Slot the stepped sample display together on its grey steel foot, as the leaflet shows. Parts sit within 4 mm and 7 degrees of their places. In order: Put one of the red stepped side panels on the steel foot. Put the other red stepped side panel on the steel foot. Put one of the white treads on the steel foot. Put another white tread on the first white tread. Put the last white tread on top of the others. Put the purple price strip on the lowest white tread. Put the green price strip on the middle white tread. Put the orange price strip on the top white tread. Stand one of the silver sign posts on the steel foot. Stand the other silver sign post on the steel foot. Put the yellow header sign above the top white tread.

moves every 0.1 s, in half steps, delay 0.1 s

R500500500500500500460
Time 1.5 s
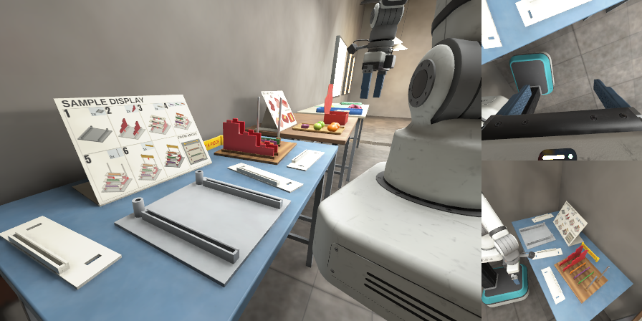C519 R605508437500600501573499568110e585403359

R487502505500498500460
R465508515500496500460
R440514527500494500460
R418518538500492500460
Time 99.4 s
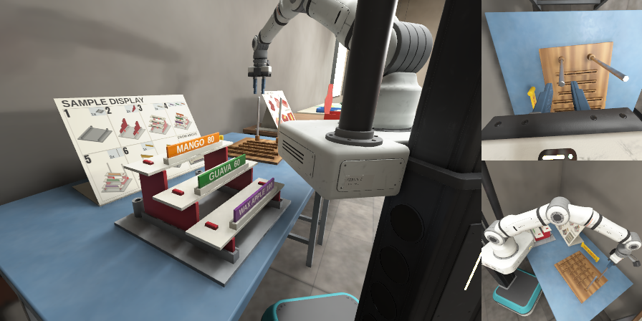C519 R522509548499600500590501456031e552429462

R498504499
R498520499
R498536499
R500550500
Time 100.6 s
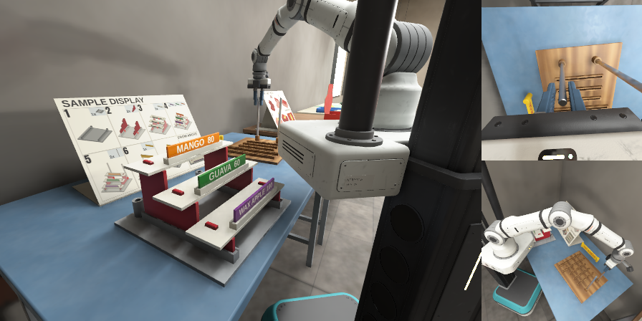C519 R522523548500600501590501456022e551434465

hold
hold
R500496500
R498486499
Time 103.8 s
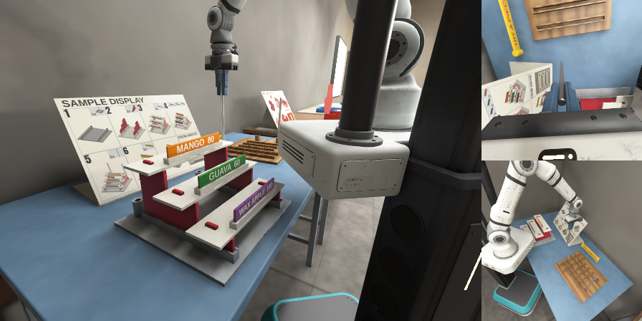C519 R480508454499600501588501452011e542394411

R450500392
R450500392
R450500392497502500500
R450500392
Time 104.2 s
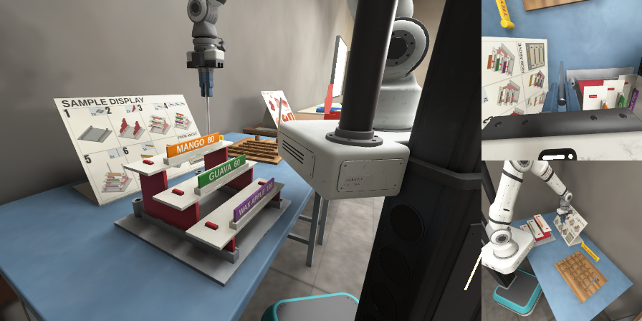C519 R470508430499600501587501451011e538393402

R450500392
R450500392500502500500
R450500392
R449498393
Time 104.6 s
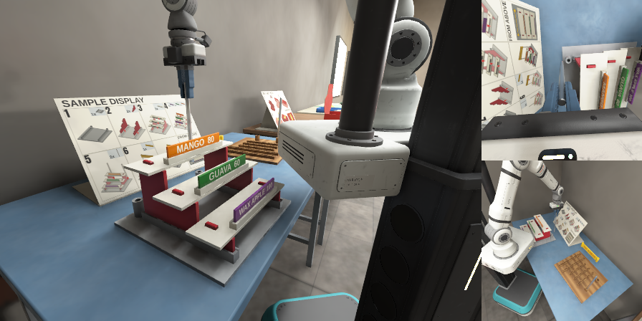C519 R460508410500600501587501450011e533394393

R452500393499502502500
R450500392
R450500392
R451500395500502500500
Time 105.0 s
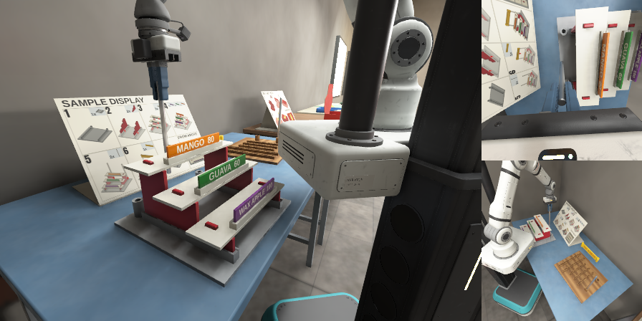C519 R449508383499600501586501449011e527397384

R453500401
R462500420
R474500441
R487500471
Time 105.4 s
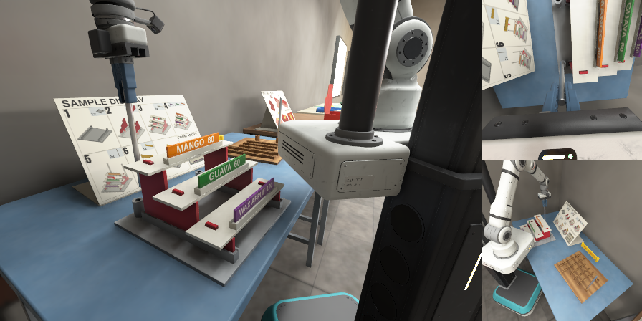C519 R440508364500600501586501448011e520402375

hold
hold
R502498501
hold
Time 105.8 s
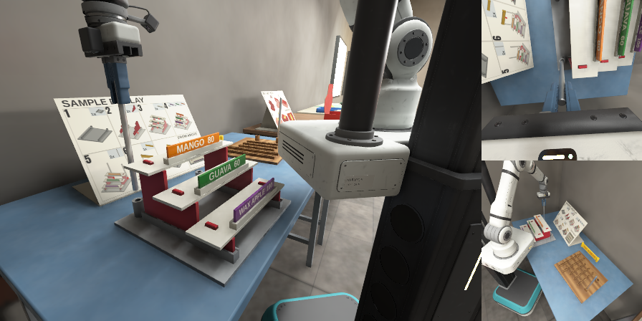C519 R439508361499600500585501448011e519404373

hold
R502510501499500502500
R503520502
R503524502
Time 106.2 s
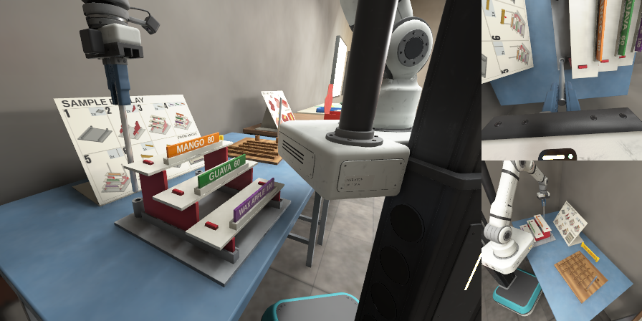C519 R439509361499600500585501448011e519403373

R500524500
R500520500
R500518500
R500522500
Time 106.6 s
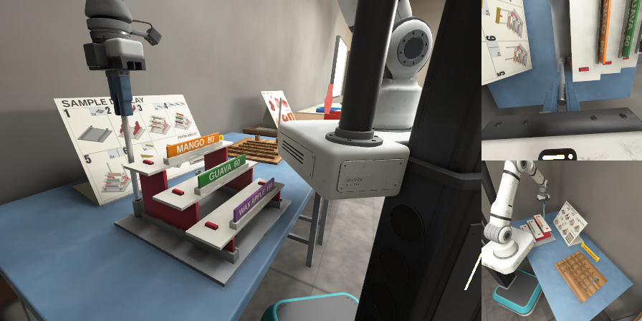C519 R439514362499600500585501448011e517405373

R501532498
R500542500
R500546500
R500530500
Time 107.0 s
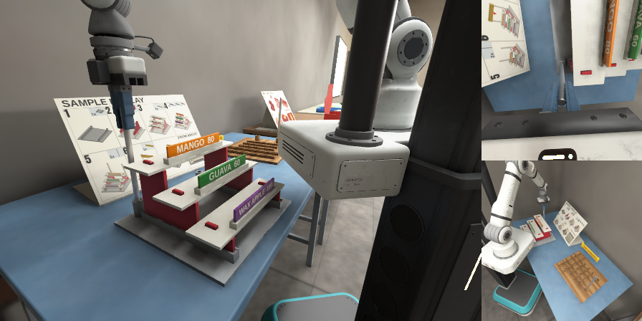C519 R439521361499600500585501448011e514407373

hold
hold
R500500500500500500510
hold
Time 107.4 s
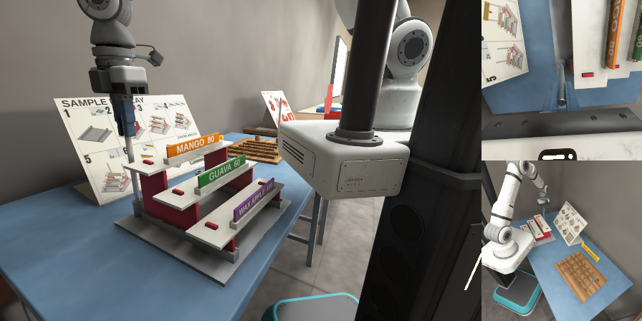C519 R439524361499600500585501448011e512409372

hold
hold
hold
hold
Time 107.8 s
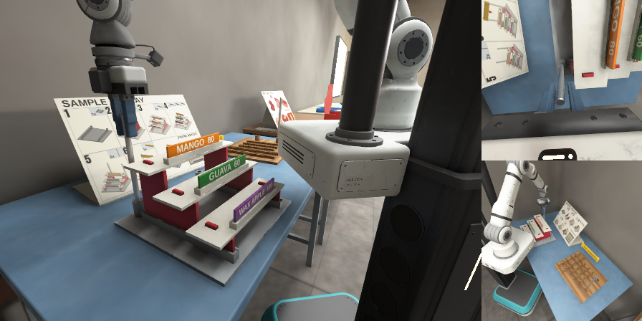C519 R439525361499600500585501448021e512409372

hold
hold
hold
R500482500
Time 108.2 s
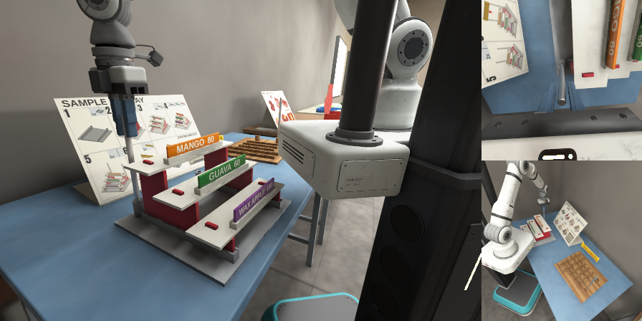C519 R439525361499600500585501448021e512409372

R500460500
R502438501
R505432506500500500510
R525452538
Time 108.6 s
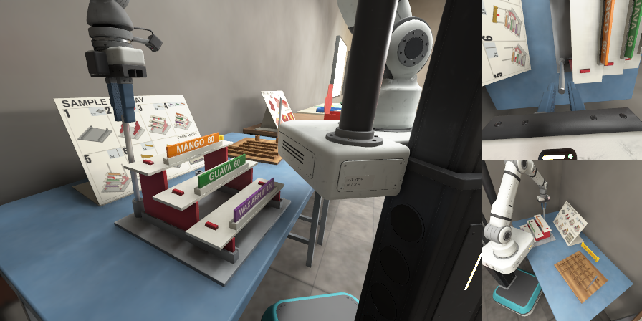C519 R439517361499600500585501448021e516406373

R547482574500498500500
R563498598
R568498604
R568498604498498499500
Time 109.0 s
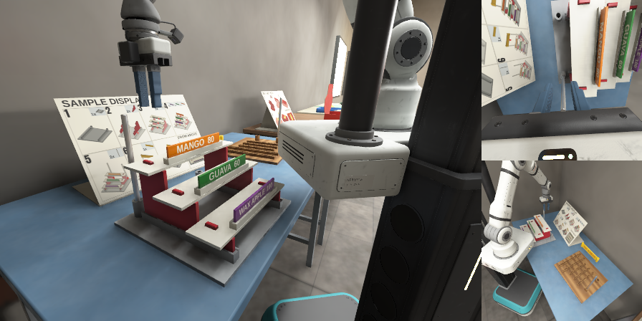C519 R449511378498600500586501449031e524399379

R568498604
R568498604501498498500
R568498604
R568498604
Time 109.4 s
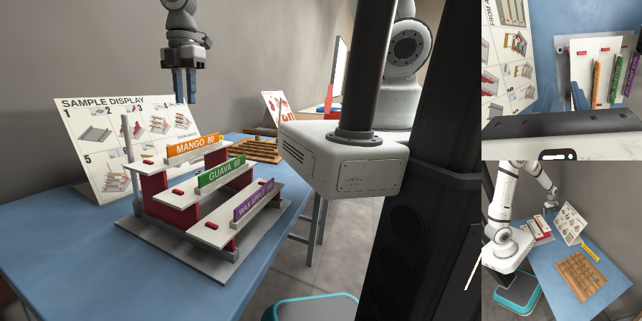C519 R464511400499600499587501450031e534393389

R567498606501498498500
R568500604
R568500604
R568498604500498500500
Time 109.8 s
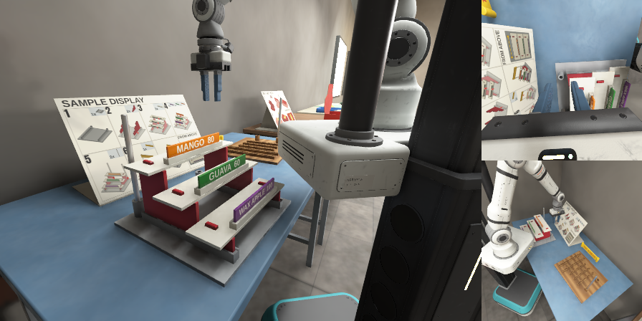C519 R478511423499600499587501451031e542390396

R567498606
R567498606503498500500
R565498604
R565498604501498498500
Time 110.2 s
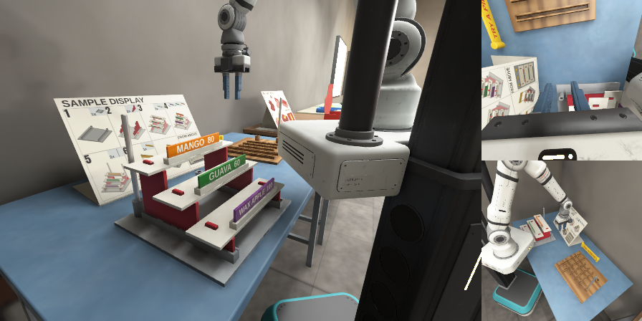C519 R493510445499600500588501452031e549390404

R565500607
R567500608501498498500
R567500606
R567498606503498500500
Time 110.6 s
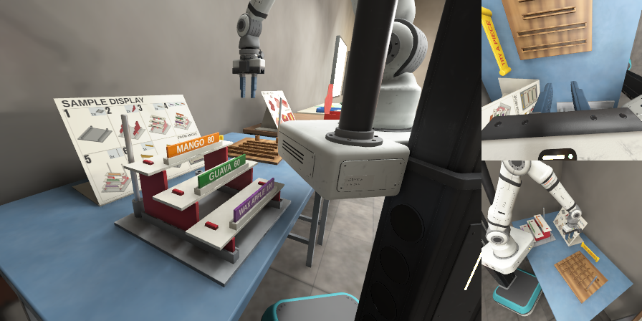C519 R507510468499600500588501453031e553391413

R565498607
R565500607500498500500
R565500607
R565500607501498498500
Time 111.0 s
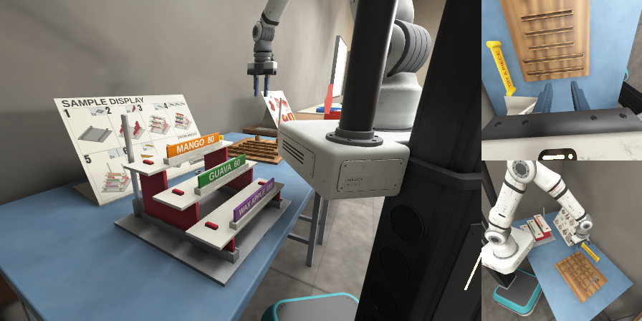C519 R519510488499600500589501454031e557394424

R567500606
R567498606501498498500
R567500606
R566500603
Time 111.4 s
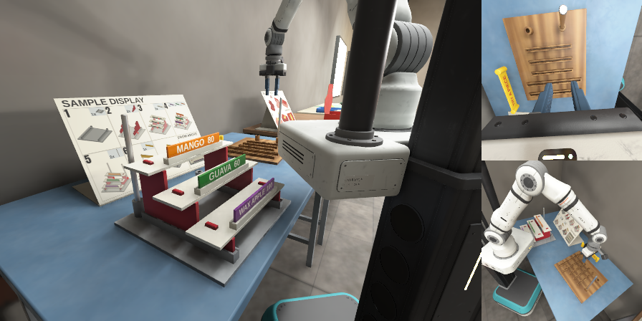C519 R535509514499600500590501456031e561401437

R563500598503498500500
R551498579
R536498556
R518498530
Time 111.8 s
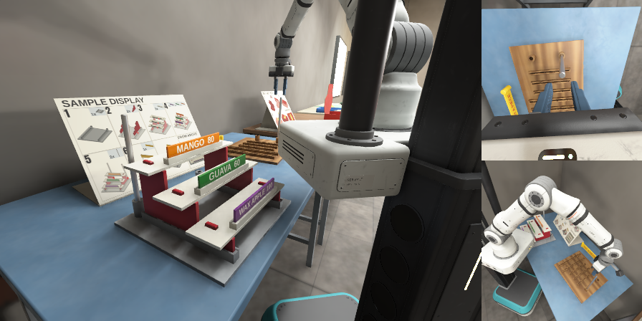C519 R547509532499600501590501456031e565409450

hold
R500500500500500500500
hold
R498504499
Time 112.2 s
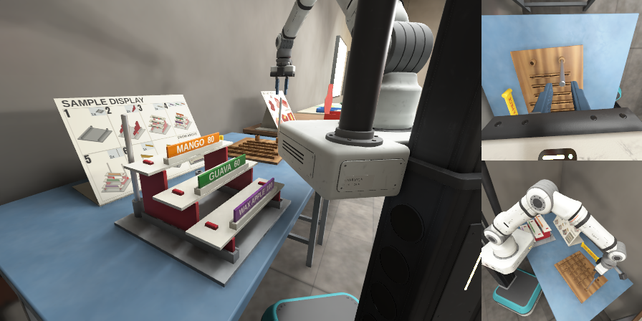C519 R549509535499600501590501457031e566412452

R498518499
R498536499
R500548500
R500550500500500500491
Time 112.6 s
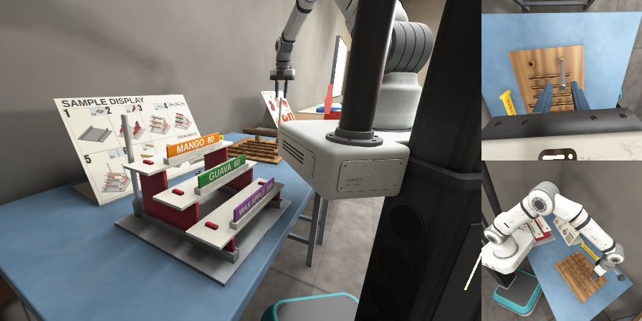C519 R549513535499600501590501456031e566413453

R501542498
R500532497
R500518500
R500506500
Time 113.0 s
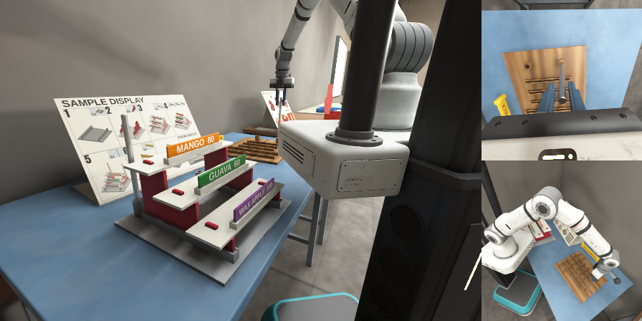C519 R549523535500600501590501456022e565416456

hold
R501498498500500500478
hold
hold
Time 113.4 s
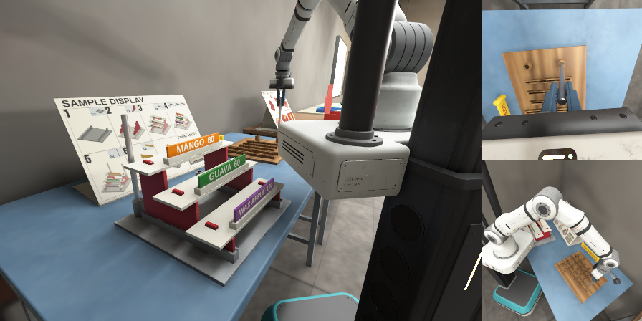C519 R549523535500600501590501456012e565417457

hold
R500498500
R500486500
R500470500
R498454499
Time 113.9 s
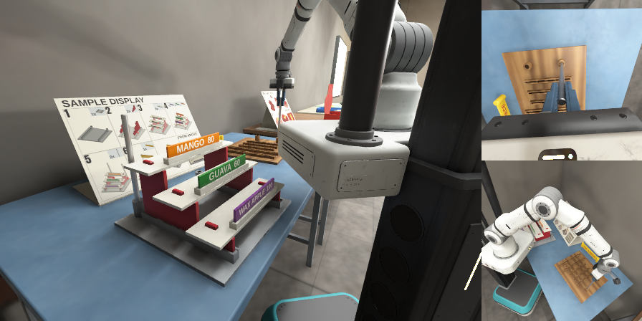C519 R549523535500600500590501456011e565416456

R498444499
R500440500
R501444498
R501466498
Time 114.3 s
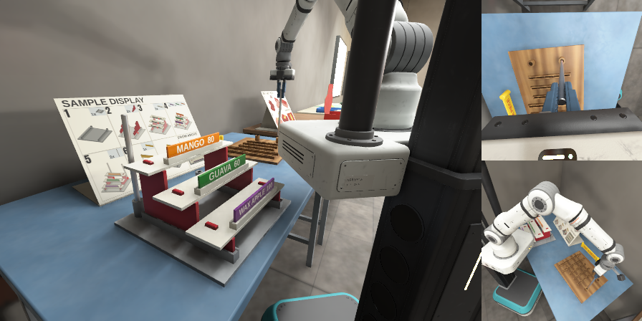C519 R548511535500600501590501457011e566412453

hold
hold
hold
R488498479
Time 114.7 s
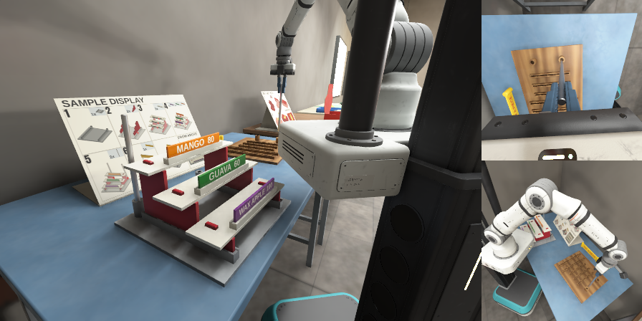C519 R549507535500600501590501457011e566411451

R473498456
R455498430500502500500
R444498414
R436498404500502500500
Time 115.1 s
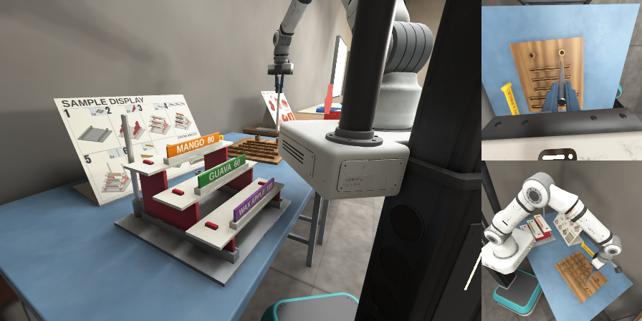C519 R545507528500600501590501456011e564406446

R434498400500502500500
R435498398
R435500398497502500500
R435500398
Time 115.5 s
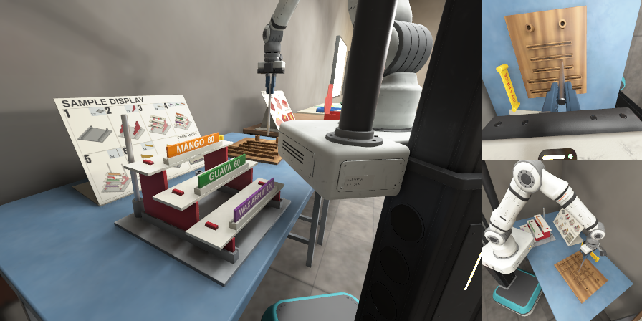C519 R530507505500600501589501455011e560398433

R434500400500502500500
R434498400500502500500
R434498400499504502500
R436500401
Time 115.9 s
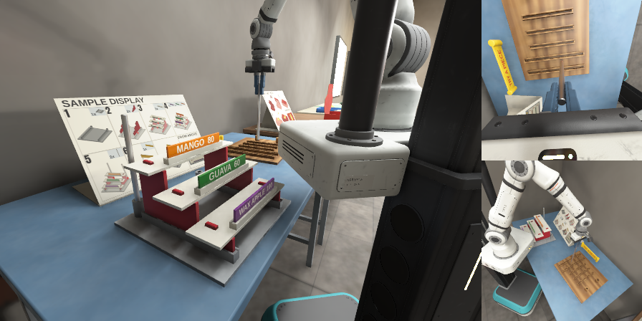C519 R516508483500600501588501453011e556393421

R436500401
R434498400500502500500
R434498400
R434500400497502500500
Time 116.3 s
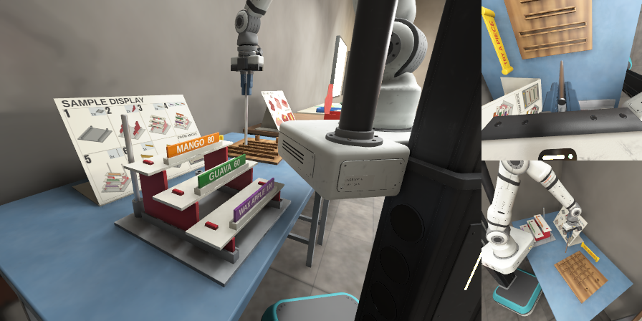C519 R502508462500600501588501452011e553390410

R433500402497502500500
R433500402499502502500
R434500400499502502500
R434500400499502502500
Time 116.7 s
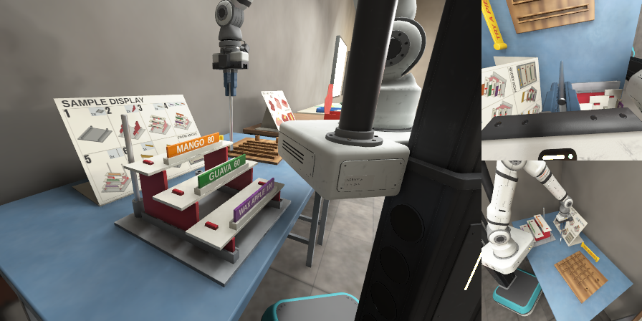C519 R490508443500600500587500451011e548389402

R433500402500502500500
R435500403500502500500
R438500408499502502500
R450500426
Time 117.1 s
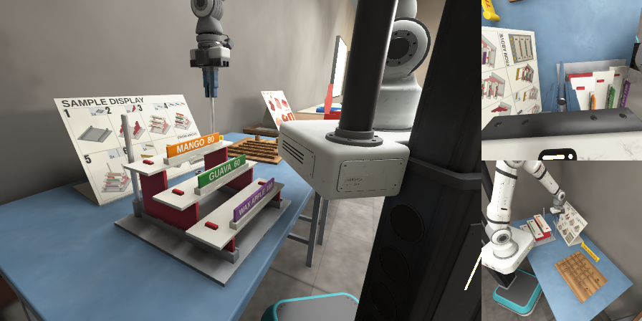C519 R474508418500600501586501449011e542390395

R462500447497502500500
R478498472
hold
hold
